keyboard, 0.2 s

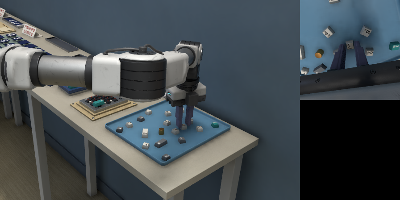R 122 566 980, 0 100 0, 91 0 41, 21. Base. Camera 593, 1 45 89, 100 -3 0

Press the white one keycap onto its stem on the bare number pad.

> f5
